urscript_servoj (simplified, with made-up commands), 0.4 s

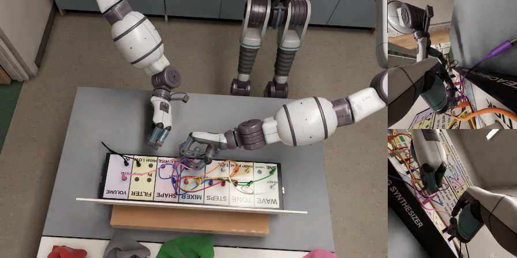R joints 66 78 -106 115 -53 -65 108, 589 -478 117, 72 -38 -58, 68 25 68, 0, tips 24 46 133, 27 71 135, 8 54 93. L joints 77 10 -103 82 109 1 -114, 641 -356 101, 71 -58 -41, 62 79 -4, 0, tips 24 -43 134, 28 -68 137, 9 -56 79. Torso joints 552. Base. Camera 1025 -337 1194, -43 0 -90, -5 100 3
right: servoj([1.1440, 1.3635, -1.8540, 1.9986, -0.9308, -1.1334, 1.8843])
right: rq_move(255)
right: set_thumb([0.024, 0.046, 0.133])
right: set_index([0.027, 0.071, 0.135])
right: set_middle([0.008, 0.054, 0.093])
left: servoj([1.3394, 0.1680, -1.7917, 1.4347, 1.8967, 0.0153, -1.9877])
left: rq_move(255)
left: set_thumb([0.024, -0.043, 0.134])
left: set_index([0.028, -0.068, 0.137])
left: set_middle([0.009, -0.056, 0.079])
set_torso([0.552])
set_base([0.000, 0.000, 0.0000])

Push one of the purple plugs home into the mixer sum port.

right: servoj([1.1479, 1.3220, -1.8370, 1.9839, -0.8568, -1.2026, 1.8449])
left: servoj([1.3184, 0.1700, -1.7732, 1.4270, 1.6921, 0.0060, -1.8077])
left: set_thumb([0.025, -0.050, 0.131])
left: set_index([0.029, -0.060, 0.132])
left: set_middle([0.009, -0.056, 0.078])
set_base([0.000, 0.000, -0.0001])
